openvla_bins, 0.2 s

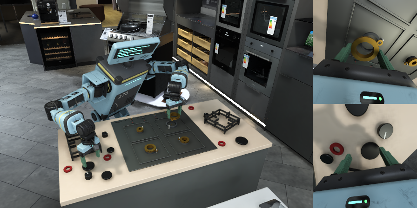R -348 299 1292, 0 87 49, -56 41 -72, 83. L 120 73 1626, 0 87 48, -86 25 -45, 76. Base. Camera 1812, 0 -87 -49

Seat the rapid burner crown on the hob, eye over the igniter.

117 131 125 128 130 130 193 118 136 125 128 141 135 148 128 128 128
